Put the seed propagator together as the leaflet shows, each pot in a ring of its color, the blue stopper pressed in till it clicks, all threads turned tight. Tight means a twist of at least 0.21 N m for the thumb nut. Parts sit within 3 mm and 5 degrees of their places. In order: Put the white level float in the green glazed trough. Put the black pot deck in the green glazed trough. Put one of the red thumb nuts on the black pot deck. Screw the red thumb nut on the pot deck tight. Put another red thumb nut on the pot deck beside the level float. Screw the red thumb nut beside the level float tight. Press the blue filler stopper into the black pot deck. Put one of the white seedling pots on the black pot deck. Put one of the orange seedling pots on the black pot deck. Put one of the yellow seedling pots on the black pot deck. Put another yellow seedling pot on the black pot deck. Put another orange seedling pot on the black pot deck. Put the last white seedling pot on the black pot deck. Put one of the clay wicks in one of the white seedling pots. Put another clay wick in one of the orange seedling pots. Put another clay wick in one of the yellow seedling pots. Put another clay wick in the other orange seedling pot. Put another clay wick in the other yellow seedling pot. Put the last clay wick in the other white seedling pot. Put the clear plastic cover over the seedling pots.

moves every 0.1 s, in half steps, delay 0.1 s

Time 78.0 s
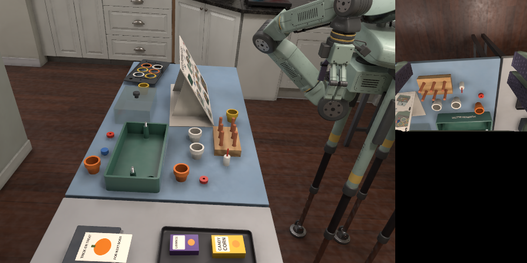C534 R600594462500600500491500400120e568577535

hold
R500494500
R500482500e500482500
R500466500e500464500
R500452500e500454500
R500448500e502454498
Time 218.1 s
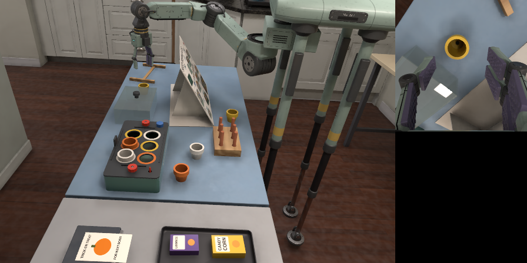C534 R440637608500600500574500567068e523584640

B507463494
B506465494
B506468495
B505471495
B505473495
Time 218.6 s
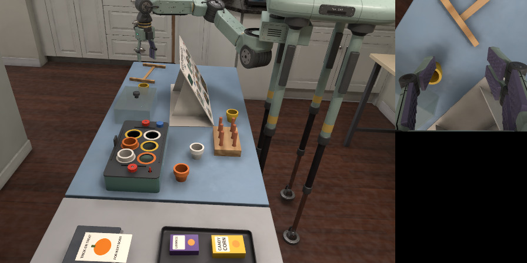C534 R441637631500600500575500566068e525584662

B505475496
B505477496
B504480497
B503483497
B502486498
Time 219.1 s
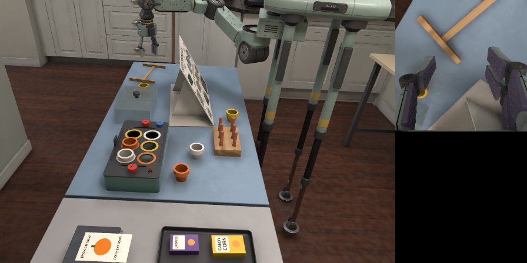C534 R442637647500600500576500565068e526584677

B502489498
B502492498
B501495499
hold
hold
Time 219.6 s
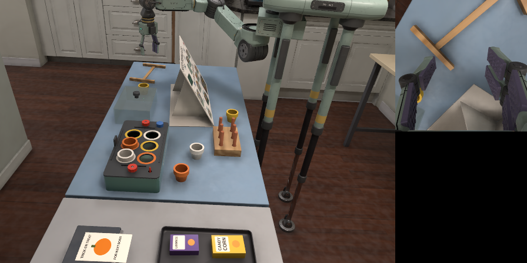C534 R442637652500600500577500564068e527584683

hold
hold
hold
R500504478
R499510453500502500500
R500514429500504500500
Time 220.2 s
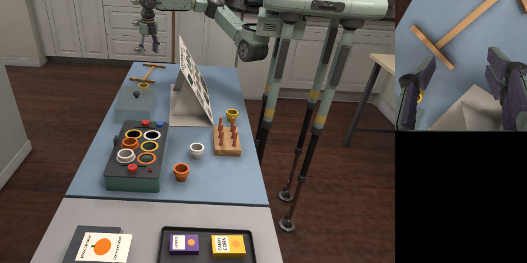C534 R442637651500600500577500564068e526584683

R499518414500506500500
R499518406500506500500
R499520402500506500500
R499520402
R499520402500504500500
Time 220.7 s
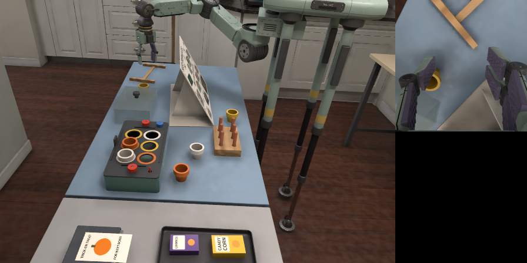C534 R442642628500600500580500560068e518583677

R497518407500506500500
R498518411498506500500
R499516427498504500500
R500510449
R500504471500502500500
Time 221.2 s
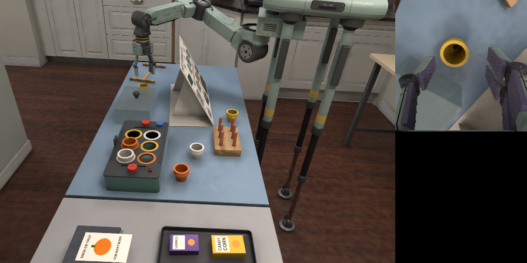C534 R442647604501600500582499557068e507583666

hold
R500500500
hold
hold
R497516505
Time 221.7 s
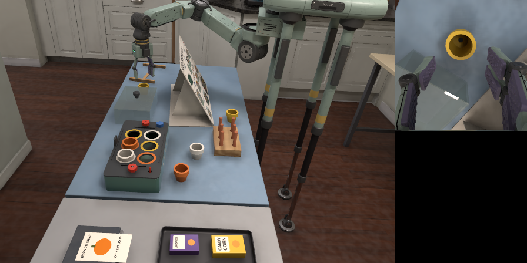C534 R442648600501600500583499556068e505583664

R495532507
R495548507498502502500
R497554505
R499548504500500500500
R498534500500500500478
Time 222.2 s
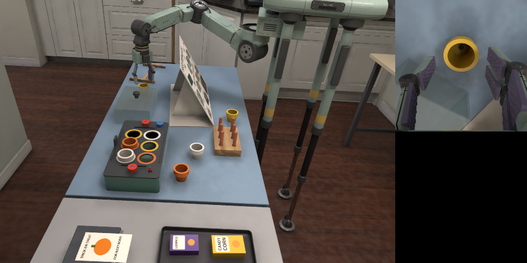C534 R441657601500600500583501555068e504588665

R500520500
R500508500
hold
hold
hold
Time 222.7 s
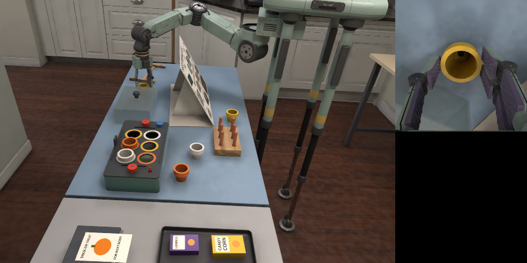C534 R441662602500600500583500555052e504590666

hold
hold
R499478506
R495454515
R486440540
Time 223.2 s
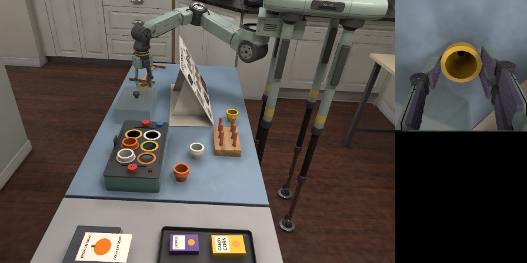C534 R440660602500600500583501555051e504589666

R478438564502502498500e520486516
R473442579
R470446586500502500500
R471448588
R471450590500502500500
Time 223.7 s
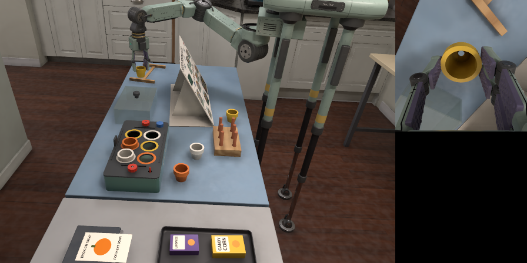C534 R434644619500600500584500554051e509585670

R469450590502502500500
R470452586
R475460570502502502500
R482470553
R491486528
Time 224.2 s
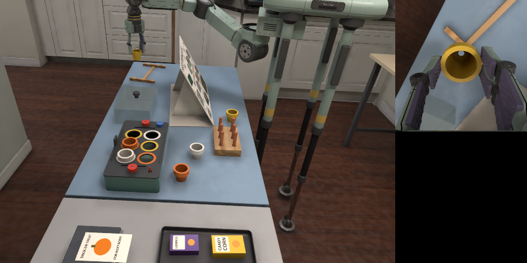C534 R427631642500600499585500553051e512582671

R498496509
hold
hold
B500501500
B499503500
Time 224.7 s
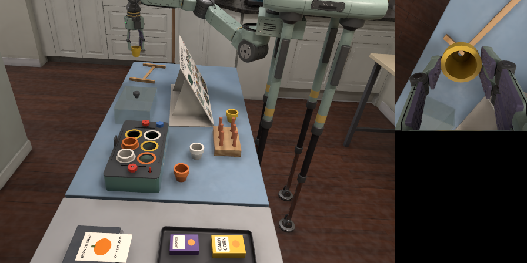C534 R426629645500600500585500553051e512581670

B498505500
B497507500
B496510500
B495513499
B494516499
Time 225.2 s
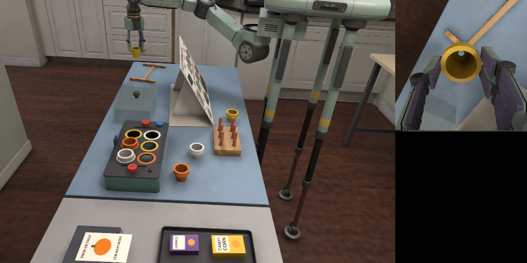C534 R426629641500600500585500553051e512581667

B493518499
B493520500
B492523499
B491525499
B490527499
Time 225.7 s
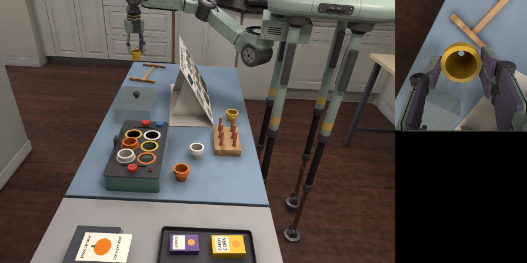C534 R428629629500600500585500552051e515581654

B489529499
B488531499
B487533499
B487535499
B487536499
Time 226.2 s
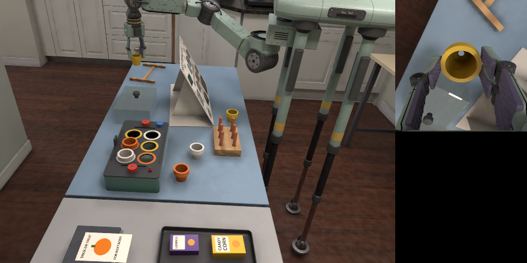C534 R431629613500600500585500552051e517581640

B486538499
B485540498
B485541498
B484541499
B484543499
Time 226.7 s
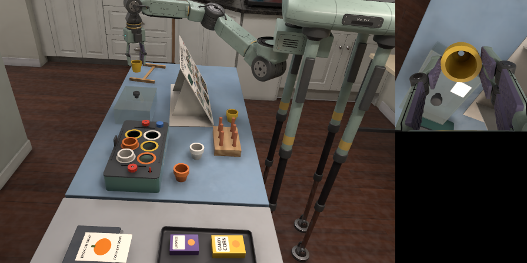C534 R435629592500600500586500552051e521581618

B484543499
B484544498
B483545498
B483546498
B482546499
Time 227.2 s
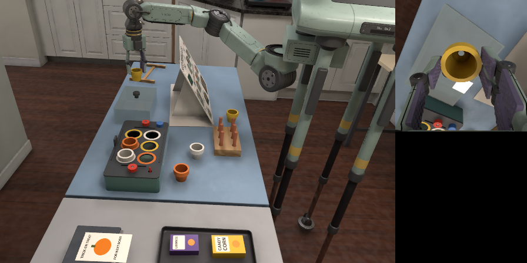C534 R439629568500600500586500551051e525581594

B483545499
B483546498
B483546498
B483545499
B483544499
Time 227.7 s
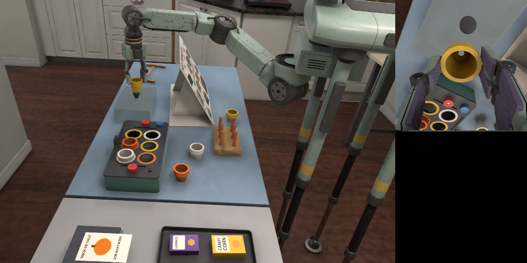C534 R443629542500600500586500551051e529581568

B484544498
B484543498
B484542499
B485542499
B485540499
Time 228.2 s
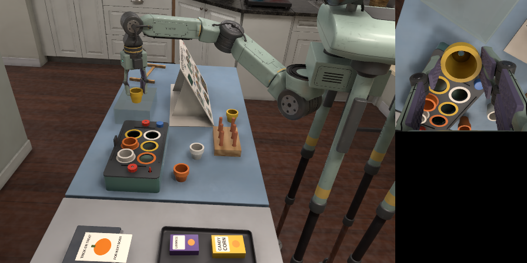C534 R446629518500600500586500550051e532581543

B485539498
B486537498
B487535499
B488534499
B488532499
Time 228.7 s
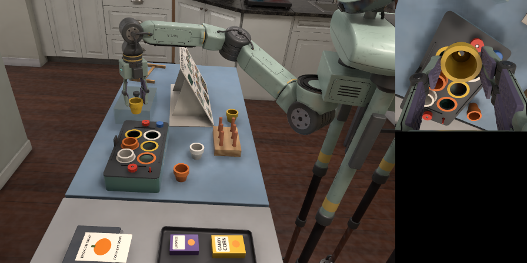C534 R449629498500600500587500550051e536581522

B489530499
B489528499
B490526499
B491523499
B493521499
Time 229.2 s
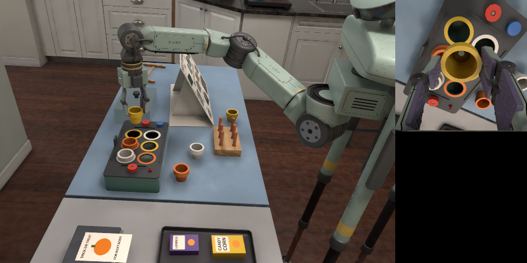C534 R451629482500600500587500549051e538581505

B493518500
B494517500
B495514500
B496511499
B496509499
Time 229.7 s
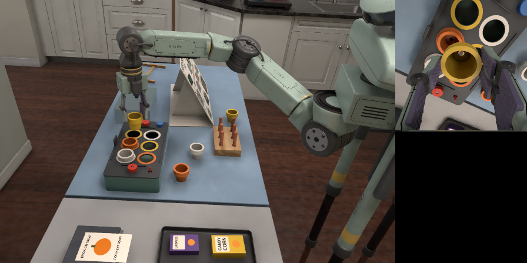C534 R452629472500600500587500549051e539581495

B498506500
B499503500
hold
hold
hold
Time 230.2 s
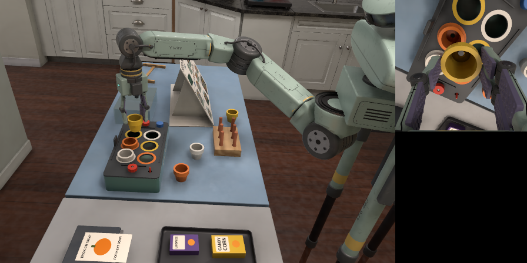C534 R453629470500600500587500549051e540581492

hold
R492510520
R484518542500502500500
R478528562
R474534571500502500500
R474530564500504500500
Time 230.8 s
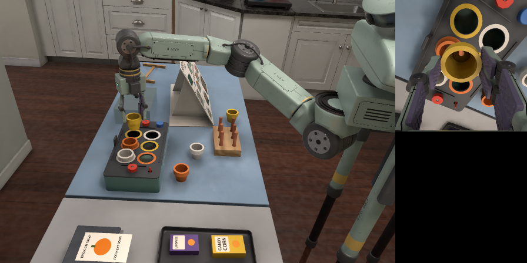C534 R450633479500600500587500548051e538584492

R481522547
R491512526
hold
R500498500
hold
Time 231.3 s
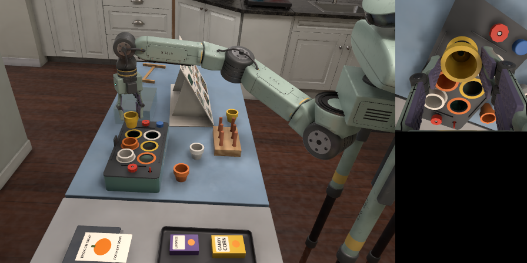C534 R446638489500600500588500547051e535589491

hold
hold
R506518491
R511536485500500502500
R508554490
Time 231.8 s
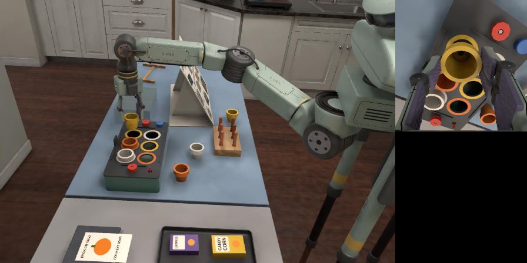C534 R446640488500600500588500547051e536589492

R503560495
R502552498
R500536500500500500510
R500518502500500500507
R500508500
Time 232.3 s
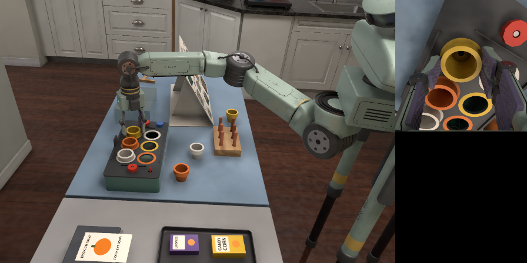C534 R447653487500600500588500547058e537595496

hold
hold
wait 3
R502478500500500500510
R508460500
R525458503500498500500
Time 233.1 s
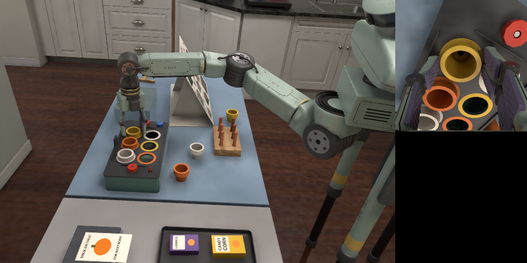C534 R447652487500600500588500547059e538594496

R548468505
R573476508500494498500
R592484512500492498500
R600490512500492500500
R604496511498492498500
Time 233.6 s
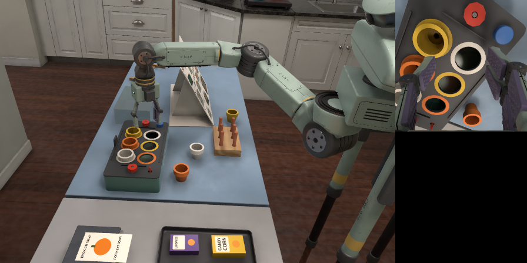C534 R462644489500600501586500550068e552587504

R604498511498492498500
R603500516500492498500
R600500521500492498500
R595500526498492498500
R595500534498492498500
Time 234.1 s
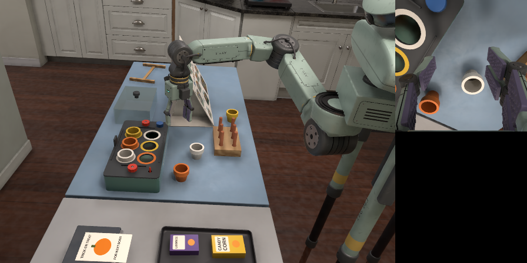C534 R490643493499600501582500557068e579583513

R592500541500492498500
R583500548500492498500e585514507
R577500556500492498500
R573500567500492498500
R572500575500492498500
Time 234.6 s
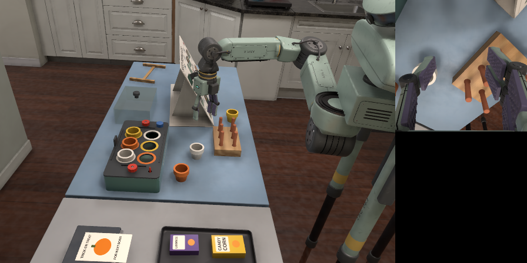C534 R514643504499600501578500563068e604585516

R567500580500492498500
R563502581500492498500
R562502583500494498500
R559504582500494500500
R557508580500492500500
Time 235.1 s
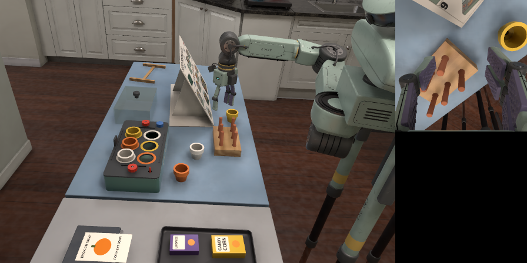C534 R532643526500600500573500568068e622590514

R554514577502492498500
R542520557502494498500
R526522536502496500500
R511516516
hold
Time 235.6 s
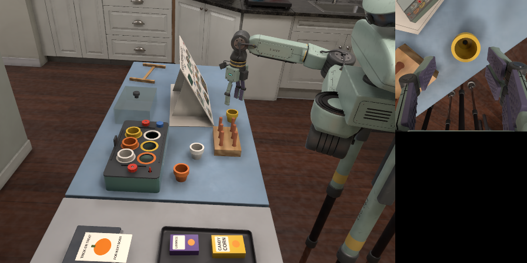C534 R545647543500600500569500573068e629594513

hold
R500500500
hold
hold
R500514500
R502532502
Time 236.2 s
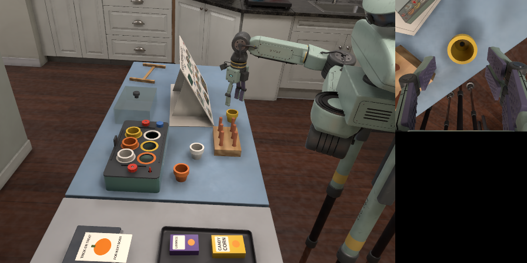C534 R545648544500600500569500573068e630594513

R502548502
R502554502
R502546500
R500534500500500500478
R500520500
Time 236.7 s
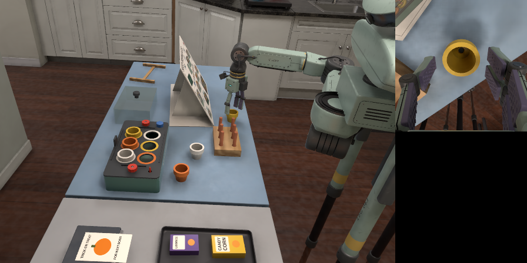C534 R546659544500600500569500573068e631600513

R500508500
hold
R500500500
hold
hold
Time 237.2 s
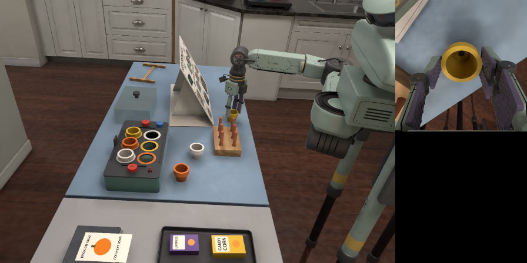C534 R545662544500600500569500573051e631601514

R500476500
R500446500500498500500
R500420500500496500500
R500404500500496500500e493460493
R495406497500496500500e489462494
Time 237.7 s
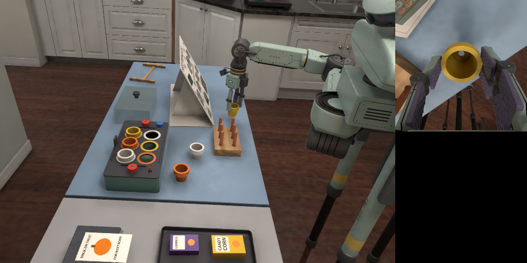C534 R546652544500600500568500574051e630596513

R490416492500494500500
R482434483
R474446475498496498500
R463462467498496498500
R455478460500496500500
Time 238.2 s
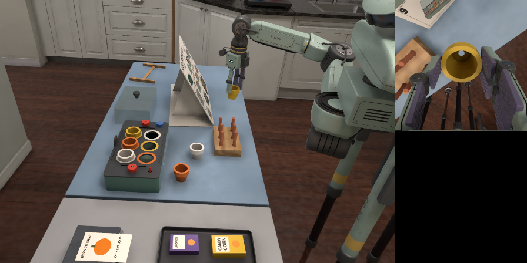C534 R542630541500600500565500576051e626587512

R441492449500494500500
R432502438500494500500
R425508432500494500500
R423510430500494502500
R422512428498494502500
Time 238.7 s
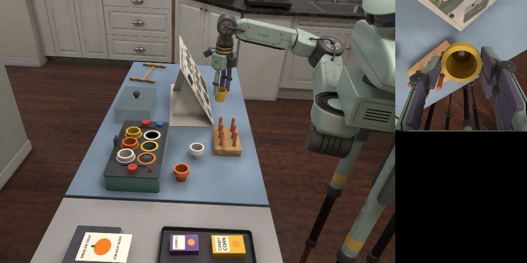C534 R526629526501600500561499579051e614583514

R423512430498494500500
R423512430500494500500
R423512430500494502500
R422512428500494502500
R423510430500494502500
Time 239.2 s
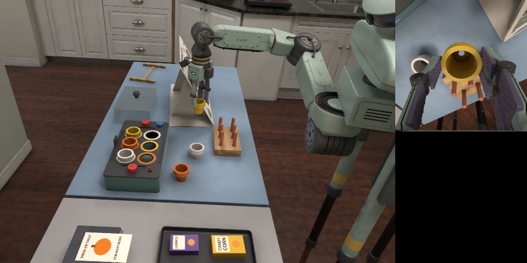C534 R504632506500600500556500583051e593582515

R420510428500494502500
R420512428500494502500
R422512426500492500500
R424512430500494500500
R423510430498494502500
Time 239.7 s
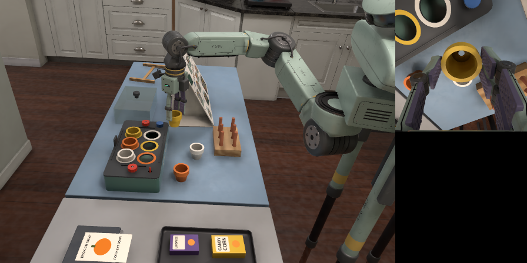C534 R483635487501600500551499586051e569581510

R427510433498494502500
R440510445500494502500
R455508458
R478502480
hold
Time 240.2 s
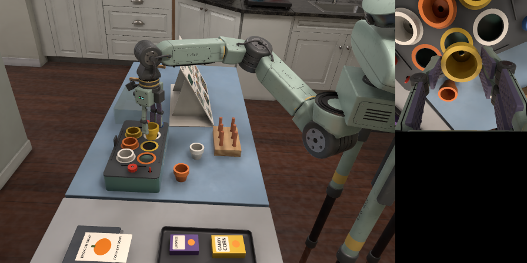C534 R465638470500600500547500589051e550583501

hold
R500500500
hold
hold
R500520500
R500540500
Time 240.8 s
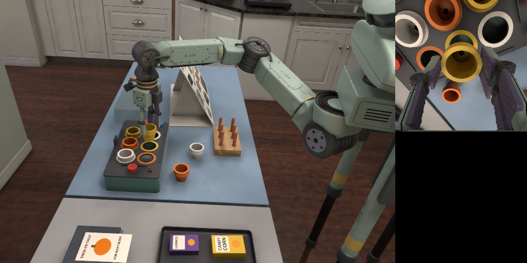C534 R464639469500600500547500588051e549584501

R500556500
R500560500
R500548500
R500532500500498500510
R500518502500498500507
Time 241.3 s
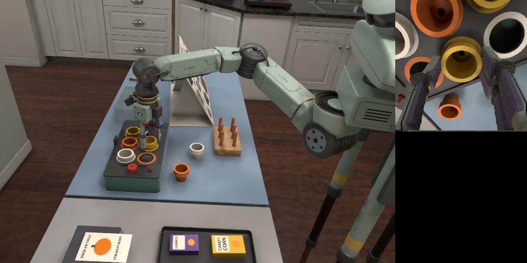C534 R464652469500600500546500589051e548589502

R500508500500500500500
hold
hold
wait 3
R502478500500500500510
R505458495
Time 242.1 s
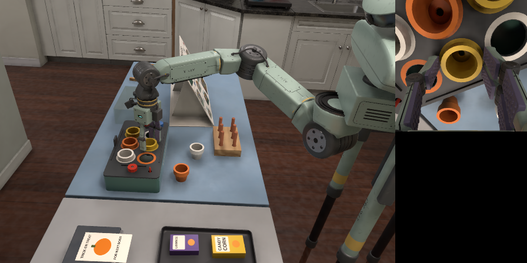C534 R464653469500600500546500589058e548589502

R523456483500506500500
R542470467500512500500e524482509
R563488450500516500500
R579500439500520498500e535498520
R585508436500520498500e531512522
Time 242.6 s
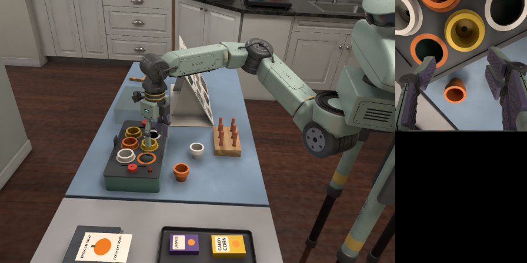C534 R473645463499600500553500585068e553585504

R581512437500520498500e526508517
R569512447500518498500
R549508461498512498500
R527504480498506498500
R509502492
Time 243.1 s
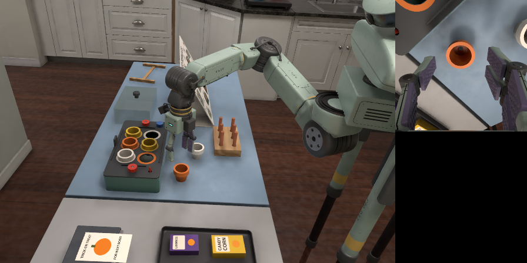C534 R492647448500600500566500575068e560585508

hold
hold
R500500500500500500500
hold
R500502500
R500516500500502500500
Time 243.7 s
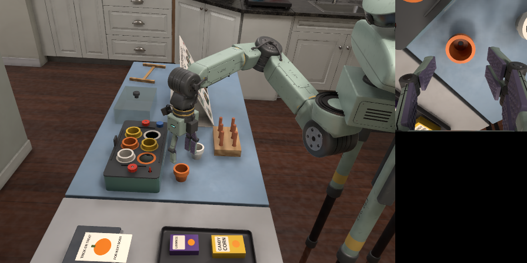C534 R493648447500600500567500575068e560585508

R500532498
R500546498500502500500
R500554500
R498548500
R500534500500500500478
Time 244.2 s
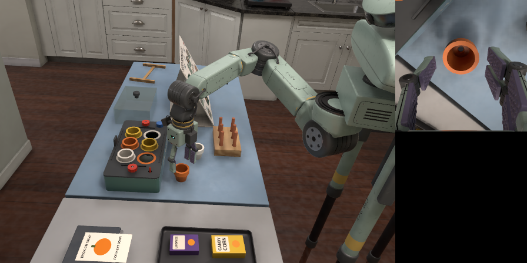C534 R493658447500600500568500574068e559588508

R500520500
R500508500
hold
hold
hold
